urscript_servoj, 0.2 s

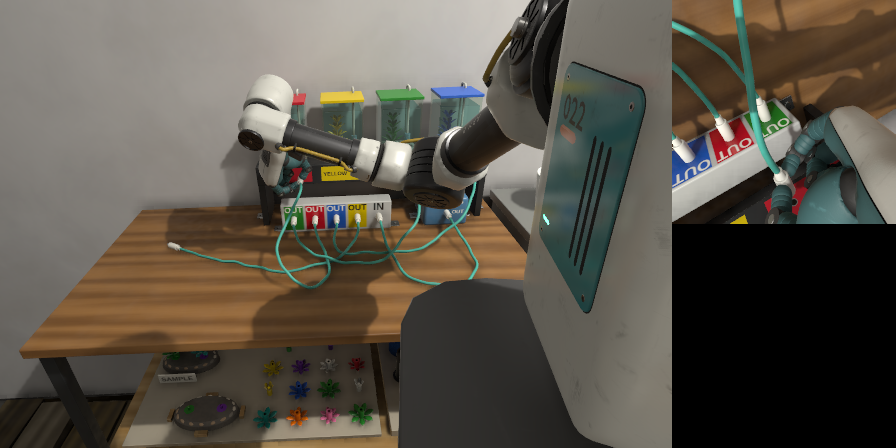R joints 18 47 93 20 -103 -42, 383 -598 124, -42 -70 -58, 69 17 -70, 2, tips 17 35 106, 19 58 108, 6 45 63, -10 43 55, -22 42 51. Torso joints 337. Base. Camera 172 208 466, 15 -87 -48, -99 -15 -4
servoj([0.3176, 0.8197, 1.6306, 0.3420, -1.7892, -0.7394])
rq_move(250)
set_thumb([0.017, 0.035, 0.106])
set_index([0.019, 0.058, 0.108])
set_middle([0.006, 0.045, 0.063])
set_ring([-0.010, 0.043, 0.055])
set_little([-0.022, 0.042, 0.051])
set_torso([0.337])
set_base([0.000, 0.000, 0.0000])

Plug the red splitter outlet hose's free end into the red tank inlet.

servoj([0.3209, 0.8260, 1.6082, 0.3470, -1.7710, -0.7490])
rq_move(255)
set_thumb([0.018, 0.044, 0.102])
set_index([0.020, 0.049, 0.103])
set_ring([-0.010, 0.043, 0.056])
set_little([-0.022, 0.042, 0.052])
set_base([0.000, 0.000, -0.0001])
